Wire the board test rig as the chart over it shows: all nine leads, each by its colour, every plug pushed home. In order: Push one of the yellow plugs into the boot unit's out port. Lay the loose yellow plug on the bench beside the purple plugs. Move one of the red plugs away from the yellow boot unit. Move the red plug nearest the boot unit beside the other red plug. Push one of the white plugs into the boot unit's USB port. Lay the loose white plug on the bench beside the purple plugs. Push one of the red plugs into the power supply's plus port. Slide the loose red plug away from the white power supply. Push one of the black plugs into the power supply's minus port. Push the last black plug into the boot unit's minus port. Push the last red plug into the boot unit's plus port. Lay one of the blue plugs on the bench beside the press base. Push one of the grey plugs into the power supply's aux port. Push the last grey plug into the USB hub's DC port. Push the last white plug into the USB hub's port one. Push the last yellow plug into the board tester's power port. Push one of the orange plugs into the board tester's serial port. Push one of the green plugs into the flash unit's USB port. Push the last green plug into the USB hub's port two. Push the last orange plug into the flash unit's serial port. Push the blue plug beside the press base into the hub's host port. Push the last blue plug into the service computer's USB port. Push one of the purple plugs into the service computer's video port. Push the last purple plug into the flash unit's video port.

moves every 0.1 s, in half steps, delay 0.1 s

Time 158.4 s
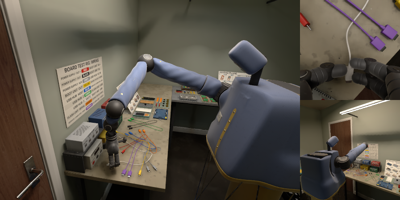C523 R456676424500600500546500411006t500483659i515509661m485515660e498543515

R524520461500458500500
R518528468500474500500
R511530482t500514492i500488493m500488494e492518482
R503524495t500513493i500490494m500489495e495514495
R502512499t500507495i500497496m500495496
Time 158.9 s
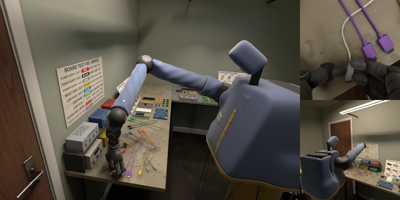C523 R460683417500600500568500427006t500483659i515509661m485514660e497544507

Rt500499499i500507498m500502499
R502502499500500500500t500495500i500512499m500506500
Rt500494501i500512500m500506501
Rt500494501
Rt500498500
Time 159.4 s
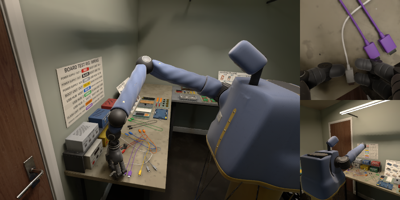C523 R460684417500600500568500427017t500480659i515518660m485519659e496545507

Ri500501500
R502490499i500499500
R502468499i500499500
R500452498
R500450498
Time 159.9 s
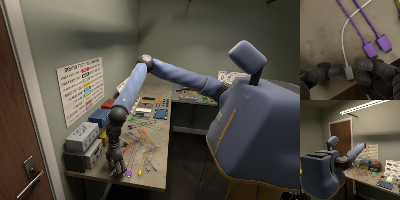C523 R461681417500600500568500427021t500477659i515521660m485521660e497543507

R502462499
R502480499
hold
hold
hold
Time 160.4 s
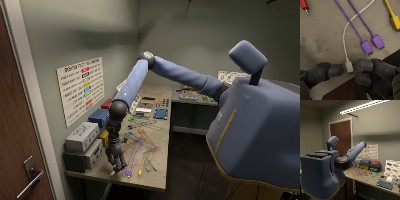C523 R461673417500600500568500427021t500478659i515521660m485521660e499539508

R505494528500494500500
R512490561500488500500t500504498i500498499m500498499e514484553
R516486584500482500500t500503500i500497500m500497500e521476571
R517484597500478500500t500503498i500497499m500497499e525476581
R518486601500474500500t500501501i500499501m500498501e530478586
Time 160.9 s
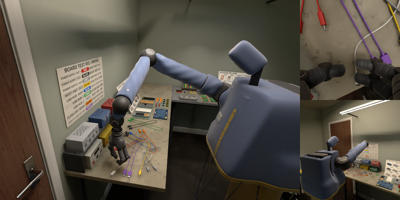C523 R463671432500600500576500435016t500480658i515519660m485519660e502535519

R518488601502472500500t500502499i500498499m500498499e532480584
R516498593502476500500t500498501i500501501m500501501e527494573
R513508580502480499500t500499500i500500501m500500501e523498564
R511516563500486498500t500499501i500500501m500500501e515506545
R509518546500492500500
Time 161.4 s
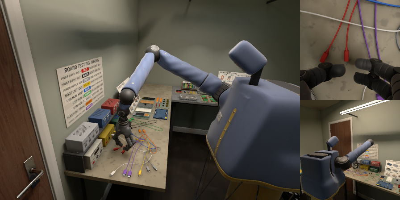C523 R466671456499600499588500452016t500480658i515518660m485518660e510530541

R504510524502496500500
hold
hold
hold
R501512494
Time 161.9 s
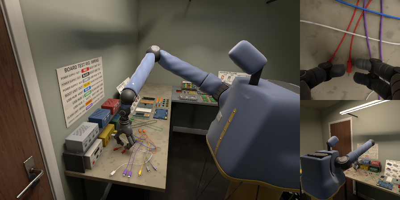C523 R467674462500600500590500456015t500480659i515518660m485518660e512531545

R498526491
R498530493
R501526496
R502522499
R502518499
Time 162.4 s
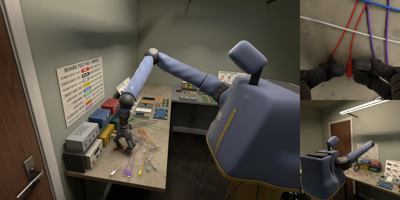C523 R467681461500600500590500456015t500480659i515518660m485518660e509535544

R502510499
R502506499
hold
hold
hold
